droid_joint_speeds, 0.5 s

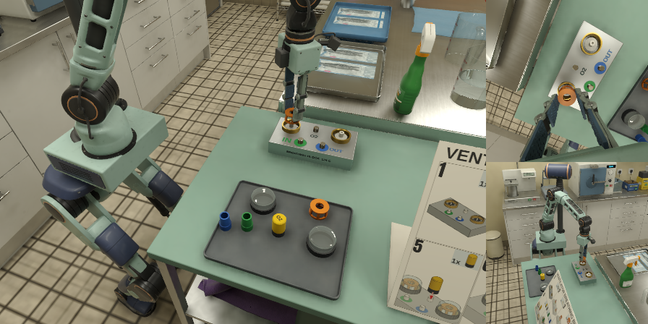R joints -21 22 7 89 -3 69 -19, 485 224 967, 0 0 -100, 73 -68 1, 39. Torso joints 241. Base. Camera 691 -461 1452, -34 64 -69, 90 44 -3

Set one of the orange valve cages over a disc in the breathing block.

[-0.02, 0.04, -0.01, 0.00, -0.02, -0.01, 0.03, 0.74, 0.000, 0.000, 0.000, 0.000]
